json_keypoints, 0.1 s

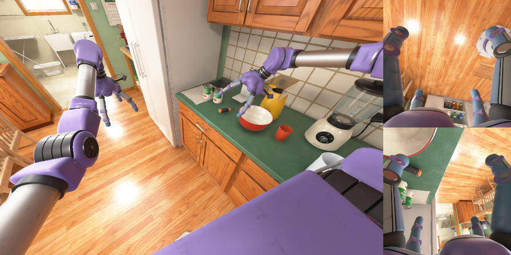R 592 -513 388, 36 35 -86, 15 89 43, 195, tips 0 -110 179, 109 0 179, 0 109 179, -109 0 179. L 771 133 376, 0 5 -100, -26 -97 -4, 195, tips 0 110 179, 110 0 179, 0 -110 179, -110 0 179. Camera 95 -32 791, 66 -28 -70, -39 -92 0
{"right": {"points": [548.8, -555.1, 491.1, 575.6, -608.5, 341.3, 608.9, -416.8, 433.9], "thumb": [0.0, -109.6, 178.9], "index": [109.4, 0.0, 179.0], "middle": [0.0, 109.5, 179.0], "ring": [-109.4, 0.0, 179.0]}, "left": {"points": [771.4, 127.7, 496.2, 743.2, 29.3, 371.7, 798.7, 237.2, 381.1], "thumb": [0.0, 109.8, 178.8], "index": [109.9, 0.0, 178.8], "middle": [0.0, -109.8, 178.8], "ring": [-109.9, 0.0, 178.8]}}

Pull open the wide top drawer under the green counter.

{"right": {"points": [564.3, -546.2, 477.0, 612.5, -582.0, 327.4, 624.1, -400.4, 442.7], "index": [109.3, 0.0, 179.0], "middle": [0.0, 109.3, 179.0], "ring": [-109.3, 0.0, 179.0]}, "left": {"points": [776.3, 161.8, 494.1, 752.2, 64.7, 367.7, 798.6, 274.6, 381.1]}}
